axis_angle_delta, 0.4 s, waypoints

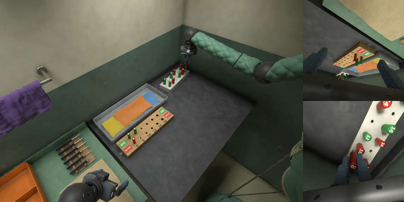R 867 -488 160, 1 0 -100, 71 71 0, 16. L 567 394 186, 23 -53 -82, 92 40 0, 110. Base. Camera 291 411 854, 51 -46 -73, -70 -71 -4

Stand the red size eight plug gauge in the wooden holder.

right position: -2.9 15.8 -0.3; rotation: 0.54 0.84 -0.09 0.3; gripper: 1.1
left position: 0.1 0.0 0.0
base: 0.0 0.0 0.0
